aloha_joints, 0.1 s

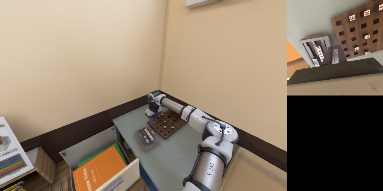R joints 29 95 -91 90 -85 89 9, 780 152 895, 1 0 -100, 78 -62 1, 17. Torso joints 606. Base. Camera 255 32 1424, 82 30 -49, 35 -94 0
[0.509, 1.666, -1.587, 1.566, -1.485, 1.554, 0.154, 0.15, 0.606, 0.000, 0.000, 0.000]

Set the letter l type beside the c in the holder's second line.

[0.535, 1.665, -1.576, 1.732, -1.476, 1.550, 0.338, 0.00, 0.606, 0.000, 0.000, 0.000]
